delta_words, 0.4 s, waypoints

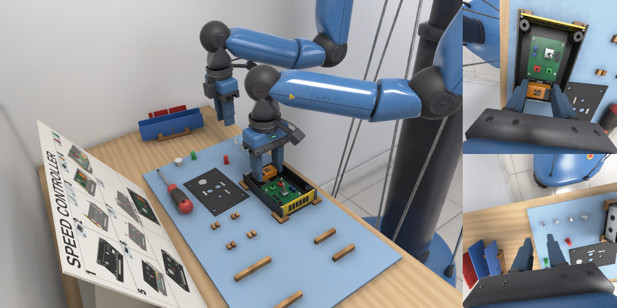R -64 472 846, 0 100 0, 52 0 -86, 30. L 34 517 654, 0 100 0, -86 0 -52, 47. Camera 566, -6 57 82, 99 10 0

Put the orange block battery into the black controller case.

L right 1 down 2 near 1 tipaway 5 close 10
